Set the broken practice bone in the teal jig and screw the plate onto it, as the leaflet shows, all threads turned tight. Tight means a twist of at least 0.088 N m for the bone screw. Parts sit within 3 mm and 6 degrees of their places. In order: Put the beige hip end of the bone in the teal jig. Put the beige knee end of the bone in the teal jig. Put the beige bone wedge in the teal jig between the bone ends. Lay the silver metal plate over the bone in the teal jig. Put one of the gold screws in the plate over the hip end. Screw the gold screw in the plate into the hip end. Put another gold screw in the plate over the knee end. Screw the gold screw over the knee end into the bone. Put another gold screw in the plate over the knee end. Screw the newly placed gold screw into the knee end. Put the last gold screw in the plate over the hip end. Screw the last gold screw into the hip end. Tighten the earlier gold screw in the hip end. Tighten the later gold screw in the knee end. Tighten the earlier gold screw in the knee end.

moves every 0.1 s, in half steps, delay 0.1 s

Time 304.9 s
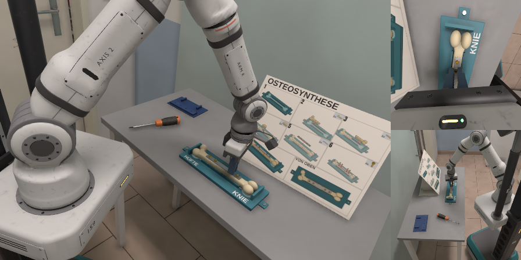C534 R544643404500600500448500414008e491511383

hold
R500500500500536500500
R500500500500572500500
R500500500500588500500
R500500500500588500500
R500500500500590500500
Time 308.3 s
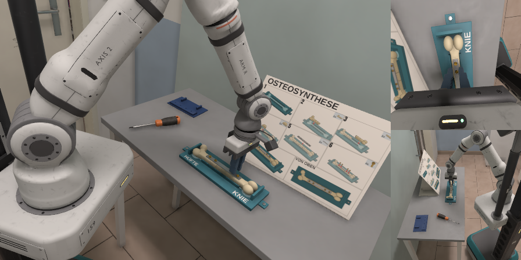C534 R546640402500600500443500418014e490510382

R504498496500390502500
R504500496500390500500
R504500496502390500500
R504500496500390500500
R504500496500390500500
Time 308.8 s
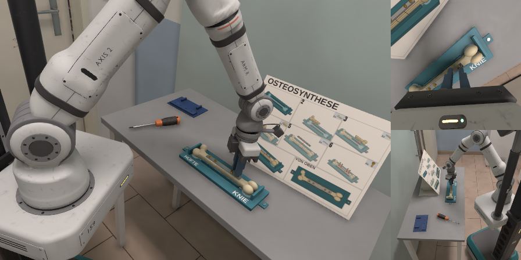C534 R547640401500600500529500404014e491511381

R502500496500390500500
R504498496500390500500
R504498496500390500500
R504500496500394500500
R502500496500410500500
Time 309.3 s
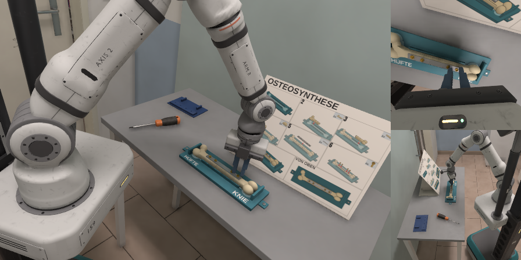C534 R548640400500600500596500472014e491511381

R502500496500432500500
R502500498500462500500
hold
hold
hold
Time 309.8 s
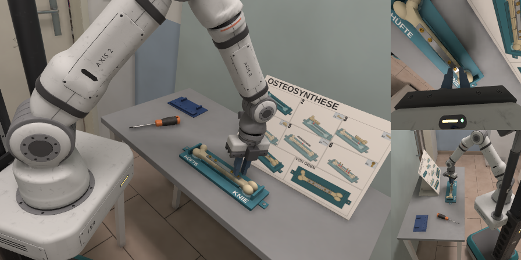C534 R549640400500600500597500523014e492511380

R498500500500500500500
hold
R500498500
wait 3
R500506500
R498510500
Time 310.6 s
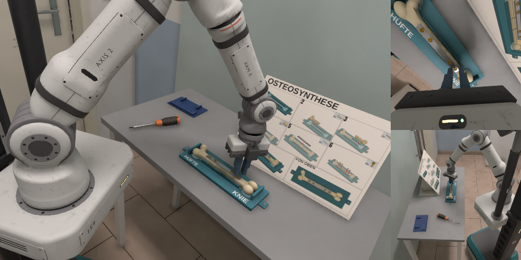C534 R549640400500600500597500523014e492511380

R498512500
R498508500
R500504500
R500502500
R500500500500500500486
